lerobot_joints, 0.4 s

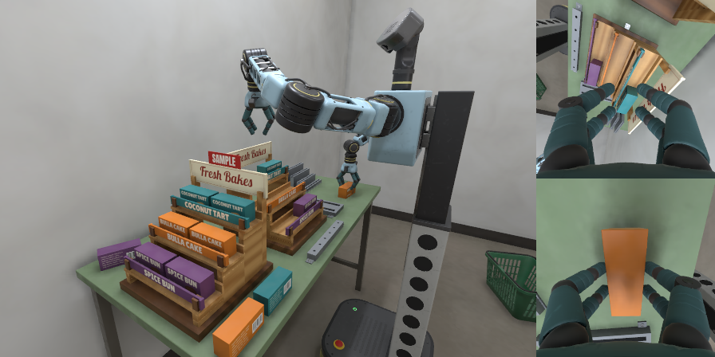R joints 83 87 -126 119 66 -54 -134, 307 -377 31, 0 0 -100, -99 11 0, 45, tips 18 -31 131, 19 30 131, -19 31 131, -19 -31 131. L joints 103 69 -76 105 109 -101 -117, 443 279 408, 9 -22 -97, 93 38 0, 28, tips 19 22 131, 19 -22 131, -19 -22 131, -19 22 131. Torso joints 758. Base. Camera -95 1050 532, 52 -80 -31, -84 -55 0
{"right_j1.pos": 83.3, "right_j2.pos": 87.0, "right_j3.pos": -125.9, "right_j4.pos": 118.6, "right_j5.pos": 65.8, "right_j6.pos": -53.8, "right_j7.pos": -133.9, "right_grip.pos": 40, "right_thumb_x.pos": 18.3, "right_thumb_y.pos": -30.8, "right_thumb_z.pos": 130.9, "right_index_x.pos": 18.6, "right_index_y.pos": 30.5, "right_index_z.pos": 131.1, "right_middle_x.pos": -18.6, "right_middle_y.pos": 30.7, "right_middle_z.pos": 131.0, "right_ring_x.pos": -18.6, "right_ring_y.pos": -30.7, "right_ring_z.pos": 131.1, "left_j1.pos": 103.1, "left_j2.pos": 69.0, "left_j3.pos": -76.4, "left_j4.pos": 105.2, "left_j5.pos": 108.7, "left_j6.pos": -101.0, "left_j7.pos": -116.6, "left_grip.pos": 25, "left_thumb_x.pos": 18.5, "left_thumb_y.pos": 22.0, "left_thumb_z.pos": 131.1, "left_index_x.pos": 18.6, "left_index_y.pos": -21.8, "left_index_z.pos": 131.4, "left_middle_x.pos": -18.6, "left_middle_y.pos": -22.1, "left_middle_z.pos": 130.9, "left_ring_x.pos": -18.6, "left_ring_y.pos": 22.1, "left_ring_z.pos": 130.8, "t1.pos": 757.9, "forward.pos": 0.0, "left.pos": 0.0, "turn_left.pos": 0.0}

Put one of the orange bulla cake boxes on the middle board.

{"right_j1.pos": 84.4, "right_j2.pos": 89.0, "right_j3.pos": -124.7, "right_j4.pos": 120.5, "right_j5.pos": 66.5, "right_j6.pos": -56.3, "right_j7.pos": -135.0, "right_grip.pos": 24, "right_thumb_x.pos": 18.3, "right_thumb_y.pos": -20.8, "right_thumb_z.pos": 128.9, "right_index_x.pos": 18.6, "right_index_y.pos": 14.5, "right_index_z.pos": 127.1, "right_middle_x.pos": -18.6, "right_middle_y.pos": 14.7, "right_middle_z.pos": 127.0, "right_ring_x.pos": -18.6, "right_ring_y.pos": -14.7, "right_ring_z.pos": 127.1, "left_j1.pos": 103.1, "left_j2.pos": 69.0, "left_j3.pos": -76.4, "left_j4.pos": 105.3, "left_j5.pos": 108.7, "left_j6.pos": -101.0, "left_j7.pos": -116.6, "left_grip.pos": 24, "left_thumb_x.pos": 18.5, "left_thumb_y.pos": 21.6, "left_thumb_z.pos": 130.7, "left_index_x.pos": 18.6, "left_index_y.pos": -21.7, "left_index_z.pos": 131.4, "left_middle_x.pos": -18.6, "left_middle_y.pos": -21.5, "left_middle_z.pos": 131.0, "left_ring_x.pos": -18.6, "left_ring_y.pos": 21.8, "left_ring_z.pos": 130.7, "t1.pos": 758.0, "forward.pos": 0.1, "left.pos": 0.1, "turn_left.pos": 0.0}
